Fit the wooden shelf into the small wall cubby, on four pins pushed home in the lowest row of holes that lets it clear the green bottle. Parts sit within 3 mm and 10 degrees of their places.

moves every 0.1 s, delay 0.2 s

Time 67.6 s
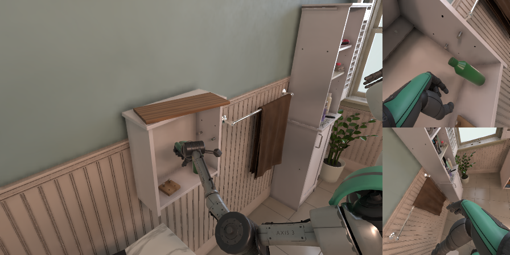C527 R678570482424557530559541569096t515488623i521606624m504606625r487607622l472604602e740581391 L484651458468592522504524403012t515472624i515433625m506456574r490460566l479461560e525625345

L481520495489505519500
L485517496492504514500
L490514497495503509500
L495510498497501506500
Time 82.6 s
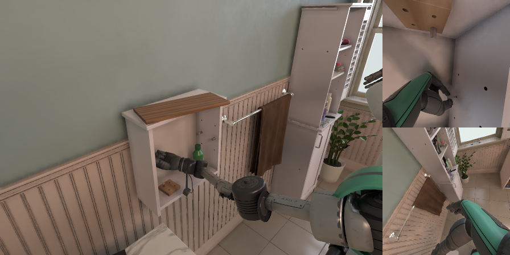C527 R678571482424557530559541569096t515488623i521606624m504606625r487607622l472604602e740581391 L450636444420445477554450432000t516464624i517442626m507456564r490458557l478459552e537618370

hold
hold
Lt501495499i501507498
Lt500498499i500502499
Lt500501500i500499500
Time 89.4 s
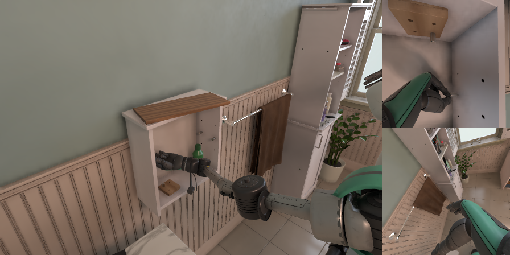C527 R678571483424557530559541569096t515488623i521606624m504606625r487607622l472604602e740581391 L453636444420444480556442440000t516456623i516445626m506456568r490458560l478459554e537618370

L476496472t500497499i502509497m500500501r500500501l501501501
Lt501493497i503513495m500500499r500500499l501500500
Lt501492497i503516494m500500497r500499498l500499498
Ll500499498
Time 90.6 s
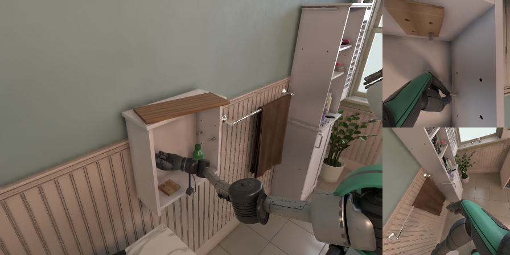C527 R678571483424557530559542569096t515488623i521606624m504606625r487607622l472604602e740581391 L452636444419444481554442439000t516454623i515441627m506456567r490459560l479459554e534618366

L505498502t500501501i502507498r500499497
Lm500500499r500500499
L503499502i500505499m500500502r500501501l500501501
L501500501t500499499r500501502l500501502
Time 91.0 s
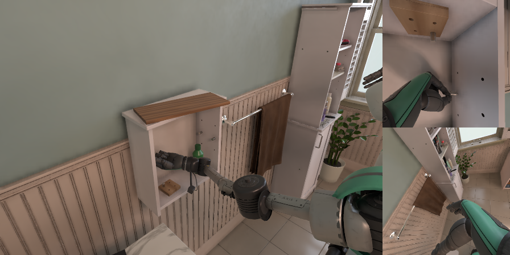C527 R677570482424557530559541570096t515488623i521606624m504606625r487607622l472604602e739581392 L453636444420444478557442441000t516455623i517444626m506456564r490457557l478459552e538618371

Lm500500503r500501502
hold
Lr500500501l501500501
hold
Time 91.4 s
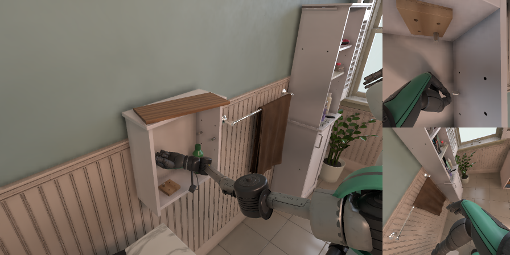C527 R678571482424557530559541569096t515488623i521606624m504606625r487607622l472604602e740581391 L454636445420444478557442441000t516456623i516445626m506456567r490459559l478460554e539618372

hold
L497501499
L494502498
L494502497
L496501498
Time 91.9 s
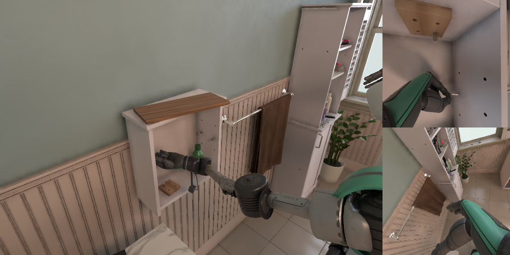C527 R678571482424557530559541569096t515488623i521606624m504606625r487607622l472604602e740581391 L453636445420444478557442441000t516456623i516445626m506456568r490459560l479460555e539618372

L496500496
L496499495i501503499
L495498493
L495498492
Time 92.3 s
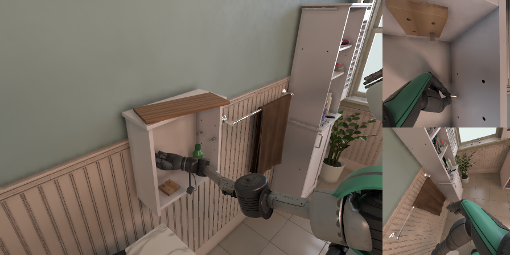C527 R678571482424557530559541569096t515488623i521606624m504606625r487607622l472604602e740581391 L452637444420444479556442441000t516456623i516445626m506456568r490459560l479460555e539618372

L495497492
L495497492
L496496492i501505498
Lt500495498i502510497
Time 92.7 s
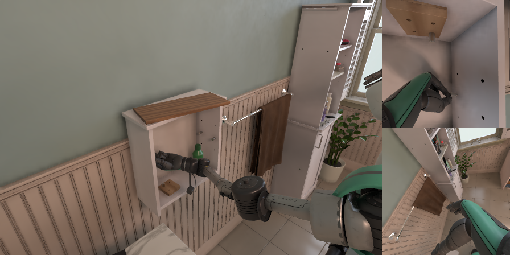C527 R678571483424557530559541569096t515488623i521606624m504606625r487607622l472604602e740581391 L452636444420444479556442441000t516456623i516443627m506456568r490459560l479460555e537618370

Lt501491497i503514495m500500498r499500499l500500499
L495497493m500500497r499499498l500499498
L499498497t500497499i502511496r500499497
L502498501t499502500i501507498m500500498r500499498l500499498
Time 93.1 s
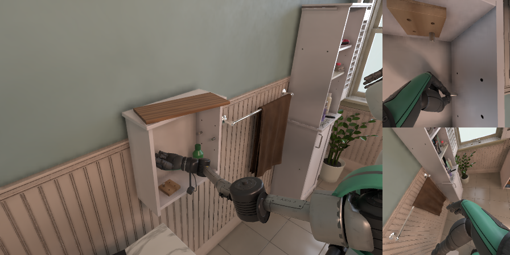C527 R678571483424557530559541569096t515488623i521606624m504606625r487607622l472604602e740581391 L453636444419444480555442440000t516453622i516442627m506456567r490459560l479460554e536618369

L503499502i501506498m500500501r501500500l500501500
L503499503i501505499r500501502l500501501
Lt500499500m500500502l501501502
Lm500500502
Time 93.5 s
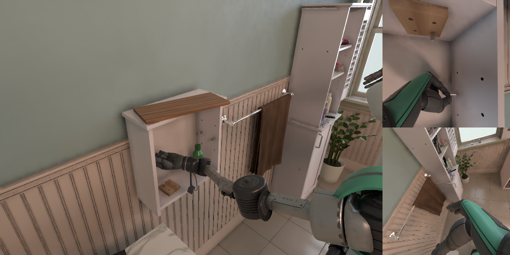C527 R677570482424557530559541570096t515488623i521606624m504606625r487607622l472604602e739581392 L453636444420444478557442441000t515456623i517445626m506456565r490458558l478459552e538618371

L501500500r500500501
Ll500500501
hold
hold
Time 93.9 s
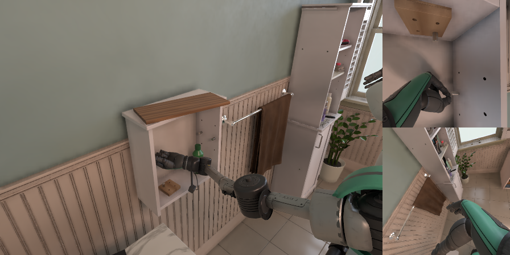C527 R678571482424557530559541569096t515488623i521606624m504606625r487607622l472604602e740581391 L454636445420444478557442441000t515456623i517445626m506456568r490459560l479460554e539618372

hold
L498501499
L496501499
L496501498
L496500498
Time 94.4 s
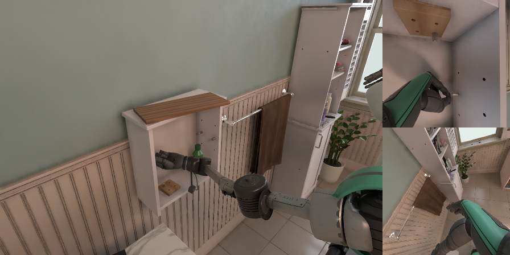C527 R678571482424557530559541569096t515488623i521606624m504606625r487607622l472604602e740581391 L453636444420444478557442441000t515456623i517445626m506456568r490459560l478460555e539618372

L496500496
L495499495
L494499493
L494498492i501503499
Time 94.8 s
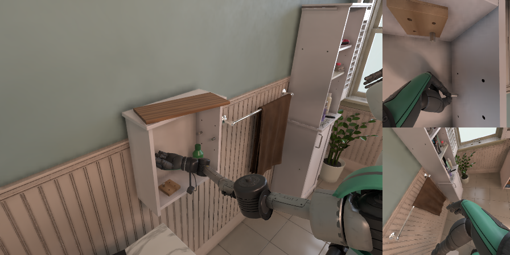C527 R678571482424557530559541569096t515488623i521606624m504606625r487607622l472604602e740581391 L452636444420444479556442441000t515456623i517445626m506456568r490459560l478460555e539618372

L495498492
L495497492
L495497492
L495497492
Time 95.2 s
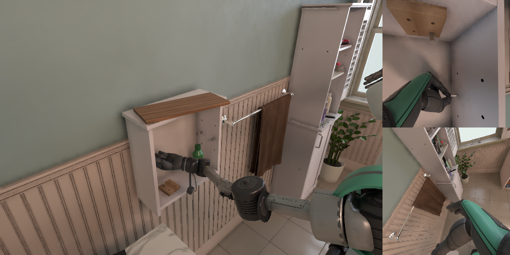C527 R678571483424557530559541569096t515488623i521606624m504606625r487607622l472604602e740581391 L452636444420444479556442441000t515456623i516444626m506456568r490459560l478460555e537619370

Lt500495498i501509497
L495497493t501491497i503513495m500500498r500500499l500500499
L498498497i503514495m500500497r500499497l500499498
L501498501t500501500i501506498
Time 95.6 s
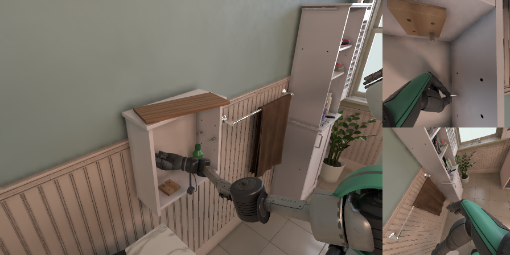C527 R678571483424557530559541569096t515488623i521606624m504606625r487607622l472604602e740581391 L453636444420444480555442440000t515454623i516443626m506456568r490459560l478460555e536619369

L503499502m500500499r499499499
L503499502i500505499m500500501r500500501l501500501
L503500502m500500502r500501502l501501501
Ll501501501
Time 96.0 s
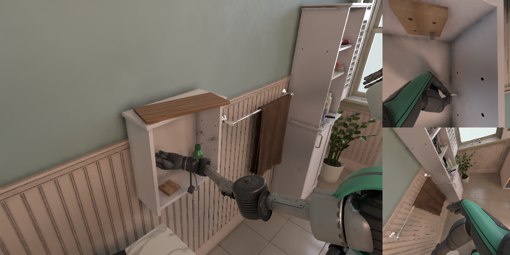C527 R677570482424557530559541570096t515488623i521606624m504606625r487607622l472604602e739581392 L453636444420444478557442441000t515456623i516445626m507456565r490458558l478459553e538618371

Lm500500502l500501501
Lr500500501
hold
hold
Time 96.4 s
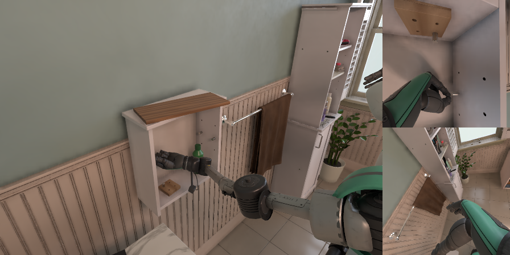C527 R678571482424557530559541569096t515488623i521606624m504606625r487607622l472604602e740581391 L454636445420444478557442441000t515457623i517445626m507456568r490459560l478460554e539618372

L498500499
L496501498
L495501497
L495500496
L493499491
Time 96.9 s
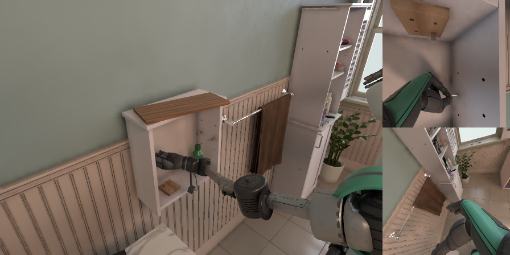C527 R678571482424557530559541569096t515488623i521606624m504606625r487607622l472604602e740581391 L453636444420444478557442441000t515457623i517445626m506456568r490459560l478460555e539618372

L489497485e483496484
L482497478
L477496473
L476496473t500496499i501506498
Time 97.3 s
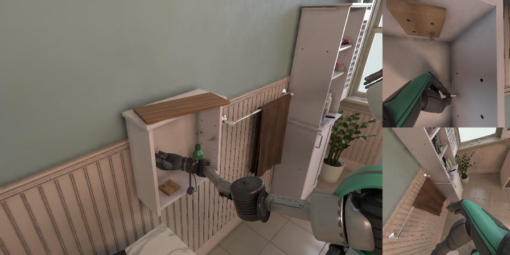C527 R679571483424557531559541569096t515488623i521606624m504606625r487607622l472604602e740581391 L452636444419444481555442440000t515457623i516444626m507456568r490459560l478460555e536618369

L477496474t501492497i503511496m500500499r500500499
Lt501491497i503513495m500500497r500499498l500499498
Lt500499500i501506498r500499497l501499498
Lr500500499l500499499
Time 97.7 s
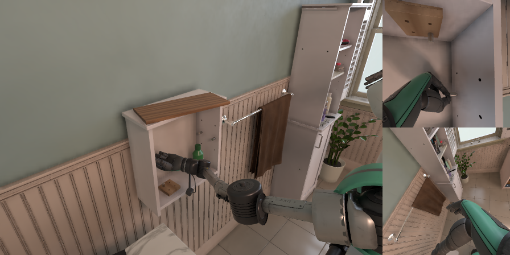C527 R680571484424557530559542569096t515488623i521606624m504606625r487607622l472604602e740581391 L452636443419444483553442438000t515454622i516443627m507456568r490459560l478460555e532618365

Lt500501500m500500501
Lr500501502l500500501
L477495473t501498499i502509497m500501502l501501502
L479494472t501493498i503513496r499500501l501500501
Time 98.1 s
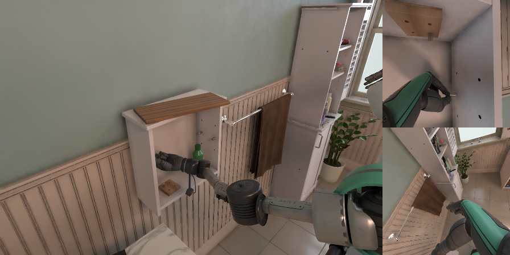C527 R680571484424557530559542569096t515488623i521606624m504606625r487607622l472604602e740581391 L453636443419444483553442438000t515454623i515442627m507456566r490458558l478459553e532618364

Lt501492498i503516495m500500498r499499498l500500499
L478495474l500499498
Lt500499500i502514496m500500497r500499497
Lt500503501i502510498m500500498
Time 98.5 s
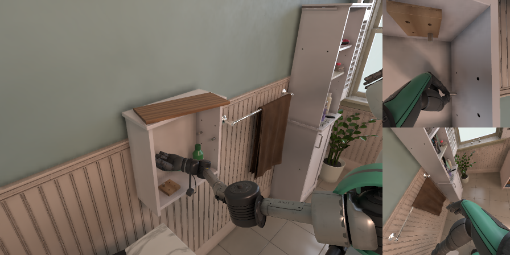C527 R679571484424557530559542569096t515488623i521606624m504606625r487607622l472604602e740581391 L453636443418445484552441438000t516450622i515440627m507456566r490458559l478459554e530618362

Lm500500501r500500501
Lm500500502l500501501
Lt501497499i503514496m500500503r500501502l500501502
L477495475500493501500t501493498i504518494m500500501r500500501l501500500
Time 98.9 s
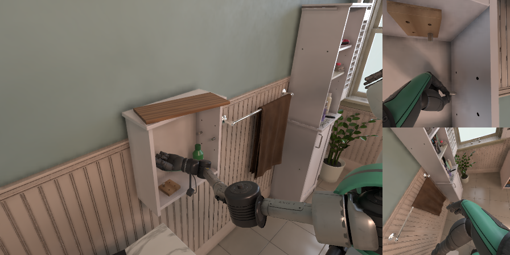C527 R679571484424557530559542569096t515488623i521606624m504606625r487607622l472604602e740581391 L453636442418444483552442438000t515453623i515439628m507456565r490458558l478459552e530618362

L477493474m500500498r500499499l501499499
Lr500499498l500499498
Lt499503501i502511497m500500497r500499497l500499498
Lm499500500r500500499l500501500
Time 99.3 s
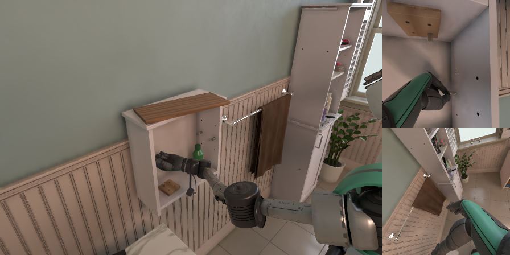C527 R679571484424557530559542569096t515488623i521606624m504606625r487607622l472604602e740581391 L453636442418445484552441438000t516449622i515439627m507456566r490458558l479459553e530618362

Lm500500502r500501502l501501502
Lt500499500i503514497m500500503r500501503
Lt501495498i504518495
Lt501493497i504520494m500500499r500499499l500499499
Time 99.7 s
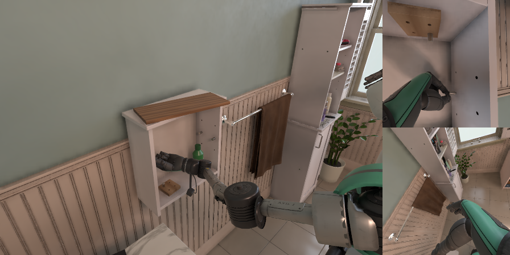C527 R679571484424557530559542569096t515488623i521606624m504606625r487607622l472604602e740581391 L453635442418445484552441438000t515452623i515437628m506456565r490458558l479459553e530618362

L477494475m500500497r500499498
Lt500499500i503516496r500499497l500499498
Lt499504501i502511497r500500499
Lm500500501r500501501l500501501
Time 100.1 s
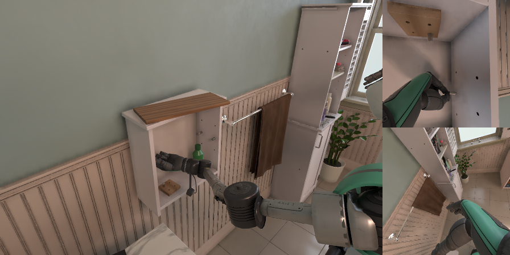C527 R679571484424557530559542569096t515488623i521606624m504606625r487607622l472604602e740581391 L453635442418445484552441438000t516449622i515439628m507456565r490457558l478459553e530618362

Lt500502501i502512497m500500503r500501502
Lt500497499i503516495r500501502l501501502
Lt501493498i504520494m500500501r499500500l501500500
Lm500500498r500499498l500499499
